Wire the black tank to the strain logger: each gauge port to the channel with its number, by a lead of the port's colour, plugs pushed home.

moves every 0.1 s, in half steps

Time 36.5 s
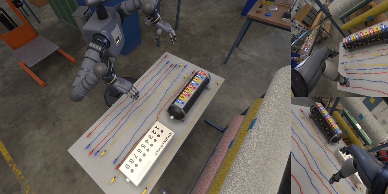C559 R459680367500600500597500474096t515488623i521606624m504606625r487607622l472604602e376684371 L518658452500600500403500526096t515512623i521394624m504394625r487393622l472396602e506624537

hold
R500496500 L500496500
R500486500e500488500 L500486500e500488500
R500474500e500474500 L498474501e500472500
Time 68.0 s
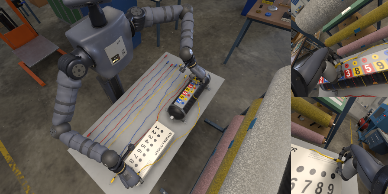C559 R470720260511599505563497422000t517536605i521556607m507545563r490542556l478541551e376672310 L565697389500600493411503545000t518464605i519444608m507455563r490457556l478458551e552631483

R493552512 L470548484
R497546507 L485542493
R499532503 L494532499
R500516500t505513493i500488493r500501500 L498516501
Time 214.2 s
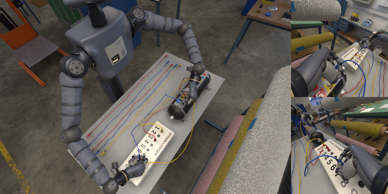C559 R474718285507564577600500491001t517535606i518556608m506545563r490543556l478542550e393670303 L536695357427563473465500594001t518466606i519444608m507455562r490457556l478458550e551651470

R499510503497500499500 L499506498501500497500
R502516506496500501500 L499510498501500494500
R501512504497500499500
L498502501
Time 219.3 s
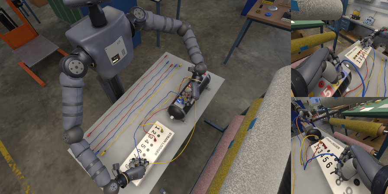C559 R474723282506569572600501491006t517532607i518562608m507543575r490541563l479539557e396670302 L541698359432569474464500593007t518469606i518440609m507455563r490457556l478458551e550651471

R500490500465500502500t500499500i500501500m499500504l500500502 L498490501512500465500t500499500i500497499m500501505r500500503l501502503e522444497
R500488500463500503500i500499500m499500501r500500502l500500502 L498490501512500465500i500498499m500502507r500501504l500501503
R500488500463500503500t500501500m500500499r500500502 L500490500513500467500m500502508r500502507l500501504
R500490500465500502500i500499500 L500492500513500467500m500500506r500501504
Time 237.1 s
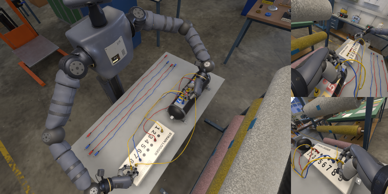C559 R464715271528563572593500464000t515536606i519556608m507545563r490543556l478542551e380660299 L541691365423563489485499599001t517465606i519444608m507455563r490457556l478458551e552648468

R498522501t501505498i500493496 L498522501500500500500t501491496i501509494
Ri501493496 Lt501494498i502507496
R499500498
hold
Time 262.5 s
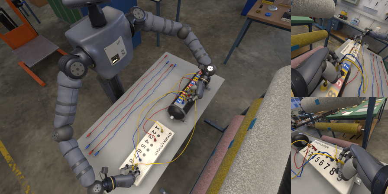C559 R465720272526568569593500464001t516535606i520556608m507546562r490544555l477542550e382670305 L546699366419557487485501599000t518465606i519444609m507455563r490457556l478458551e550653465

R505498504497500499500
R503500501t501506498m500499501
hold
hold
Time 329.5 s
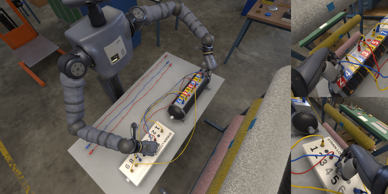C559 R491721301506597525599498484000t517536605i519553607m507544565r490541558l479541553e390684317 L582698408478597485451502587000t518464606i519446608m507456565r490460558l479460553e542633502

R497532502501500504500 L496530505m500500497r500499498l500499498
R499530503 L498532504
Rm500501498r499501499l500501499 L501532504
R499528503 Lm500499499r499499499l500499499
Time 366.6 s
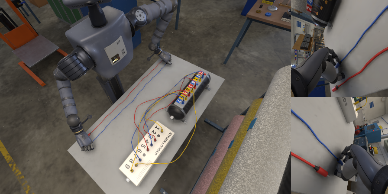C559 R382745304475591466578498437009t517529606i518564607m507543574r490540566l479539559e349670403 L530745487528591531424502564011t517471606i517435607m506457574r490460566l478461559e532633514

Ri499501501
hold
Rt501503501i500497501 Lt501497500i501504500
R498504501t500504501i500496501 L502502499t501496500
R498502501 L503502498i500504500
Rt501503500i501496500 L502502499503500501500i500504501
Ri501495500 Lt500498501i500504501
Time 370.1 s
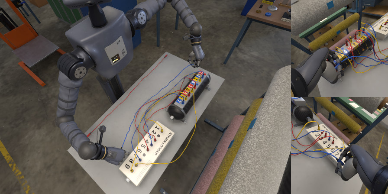C559 R451703290498595530595512470001t518535606i519557607m507545563r490542556l478542551e372684326 L563687420468594487445493583001t518465606i518443608m506455562r490457556l478458551e531620516

R564482505533486487500 L505464433482510527500
R561488504533486487500 L506470438484510526500
R558494507531486489500e571508476 L505478441481508525500
R553502507531486489500 L503488444481508525500
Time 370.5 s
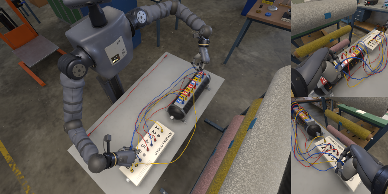C559 R465700292501585553598509484001t518535606i519557607m507545563r490542556l478542551e386684319 L563680406449583477452494588001t518465606i518443608m506455562r490457556l478458551e537636507

R549510505531486489500 L504498449483508524500
R546522503531486489500 L506512452483510524500
R542538501531486489500 L507530457483510524500
R535554498528488491500 L505546465486506519500
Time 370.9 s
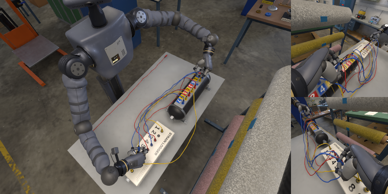C559 R475704293500570572600503497001t518535606i519557607m507545563r490542556l478542551e400685316 L564682395433568472460498592001t518465606i518443608m506455562r490457556l478458551e541650495

R524564496518492495500t501507498i502492496 L506558477491504511500
R512562497509496496500t501508497i502491495 L504558488496502505500
R504550499t501510496i502490494 L499548496
R500532500t501512493i501488493 L500532500
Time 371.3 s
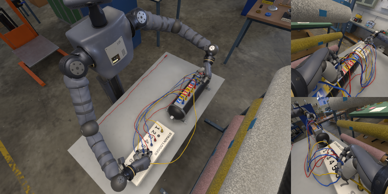C559 R479716293499562578600500501001t518535606i519557607m507545563r490542556l478542551e408684315 L564692391428563470462500592001t518465606i518443608m506455562r490457556l478458551e540658489

R498514501498500501500t501508496i501492496 L500514500t501494497
R500504500t501506498i498494497
Rt501506498 Li501507496
Rt501508496i499492495
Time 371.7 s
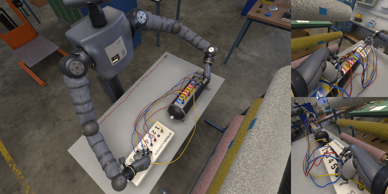C559 R479719293499563578600500501001t517536606i519557608m507545563r490542556l478542551e409684315 L564695391428563470462500592001t518465606i518443608m506455562r490457556l478458551e540659488

Rt501510495i501490494
Rt501511494i502489493
Rt502513493i503487492 L500498500
Rt501509496i502491495
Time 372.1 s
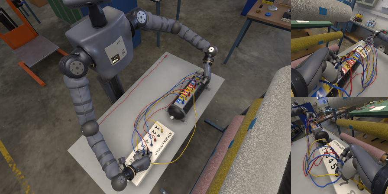C559 R479719293499563578600500501000t517536606i518557608m507545563r490542556l478542551e409684315 L564695391428563470461500592001t518465606i518443608m506455562r490457556l478458551e540659489

Rt501506497i501493496 L500498500
hold
hold
hold
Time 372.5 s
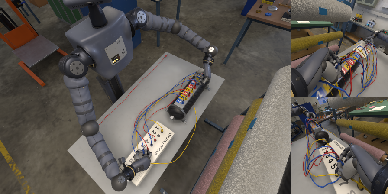C559 R479719293499563578600500501001t518535606i518557608m507545563r490542556l478542551e409684315 L564695391428563470461500592001t518465606i518443608m506455562r490457556l478458551e540659489

R501510502 L507506503498500501500
R501518502 L511512505
R501514502 L507510503
Rt501507497 L503504501
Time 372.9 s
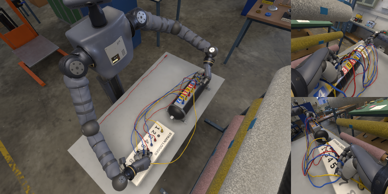C559 R479721293499563578600500501001t518535606i518557608m507545563r490542556l478542551e409684315 L566697392428563470461500592001t518465606i518443608m506455562r490457556l478458551e540660488

Rt501509496i502491495
Rt501510495i502490494
Rt501512494i502489493
Rt501513494i502488493
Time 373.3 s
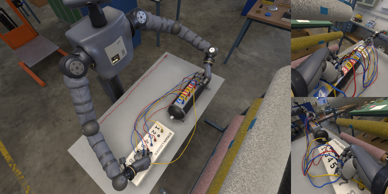C559 R479721293499563578600500501001t518535606i518556608m507545563r490542556l478542551e409684316 L566697392428563470461500592001t518465606i518443608m506455562r490457556l478458551e540660488

Rt502514493i503486492
hold
R502502499500498500500 L502502499
R501506497 L502504499
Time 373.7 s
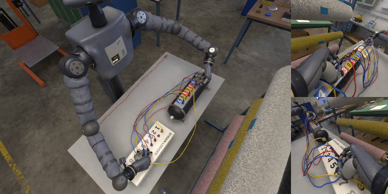C559 R479721293499563577600500502000t518536606i519556608m507545563r490542556l478542551e409684315 L566697392428563470461500592001t518465606i518443608m506455562r490457556l478458551e540660488

R501506497 L502506499
R502508499 L503508501
R502508499 L503508501
hold
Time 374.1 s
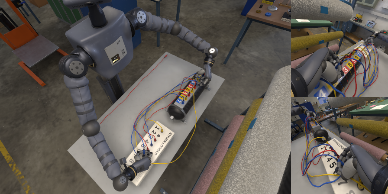C559 R479722293499563577600500502000t519536606i518556608m507545563r490542556l478542551e410684315 L566698392428563470461500592001t518465606i518443608m506455562r490457556l478458551e540661487

Lt500493497
Lt501491496i502509495
Lt501490495i502510494
R499502498 Lt501488494i502512493
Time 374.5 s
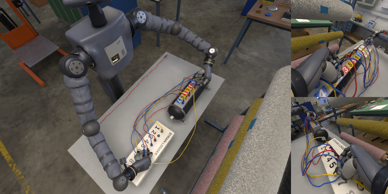C559 R479722293499563577600500502000t519536606i518556608m507545563r490542556l478542551e410684315 L566698392428563470461500592001t518465606i519443608m506455562r490457556l478458551e540661487

R499494498 Lt501487493i503513492
R500488500503502501500 Lt501486493i501513492
R503488501500512500500t501512493i503488492
R503492505498522501500t500508496i502492495r500501499 Lt501485492
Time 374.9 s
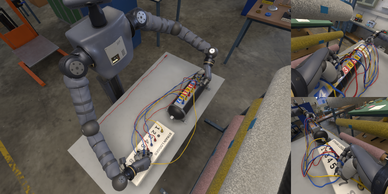C559 R480721293501563577600500498000t519536606i518556608m507545563r490543556l478542551e408685316 L566698392428563470461500592000t518465606i518444608m506455562r490457556l478458551e540661487

R503494508498526501500t500506497i502493496
R505494507499526498500r500501500
R503496505499516498500i501493496
R501500502
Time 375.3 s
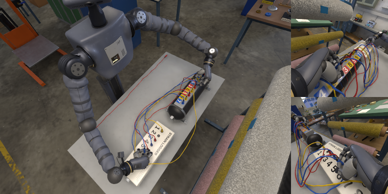C559 R481719294514564575598500481001t518535606i520556608m507545563r490543556l478542551e402689322 L566698392428563470461500592000t518465606i518444608m506455562r490457556l478458551e540661487

hold
hold
hold
hold
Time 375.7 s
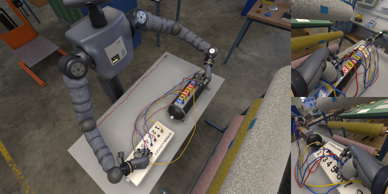C559 R481720294514564575598500481001t518535606i519556608m507545563r490543556l478542551e402689322 L566698392428563470461500592000t518465606i518444608m506455562r490457556l478458551e540661487

hold
hold
hold
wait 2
R498506497503500501500
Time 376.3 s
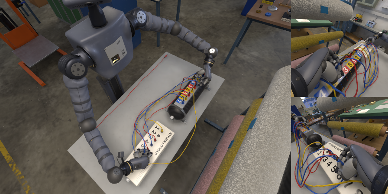C559 R481720294514564575598500481001t518535606i519556608m507545563r490543556l478542551e402689322 L566698392428563470461500592000t518465606i518444608m506455562r490457556l478458551e540661487

R498512494504502499500
R499508496
Rt501508497i501492496 L500502500
Rt501509496i501491495
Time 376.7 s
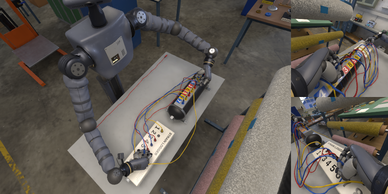C559 R480721293515563576598500480001t517535606i519556608m507545563r490543556l478542551e402689322 L566698392428563470461500592000t518465606i518444608m506455562r490457556l478458551e540661487

Rt501511495i502490494
Rt502512494i503488493
Rt502513493i503487492
Rt502515492i503486491
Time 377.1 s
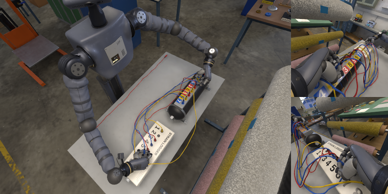C559 R480721293515563576598500480000t517536606i518556608m507545563r490543556l478542551e402689322 L566698392428563470461500592000t518465606i518444608m506455562r490457556l478458551e540661487

hold
hold
Rt502514492
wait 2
R500502500
R500504500
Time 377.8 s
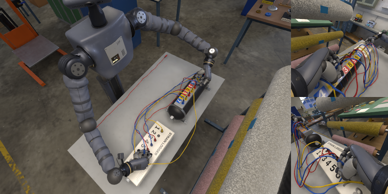C559 R480721293515563576598500480000t517536606i518556608m507545563r490543556l478542551e402689322 L566698392428563470461500592000t518465606i518444608m506455562r490457556l478458551e540661487

R500506500
R499508498
R499510498
R499510498
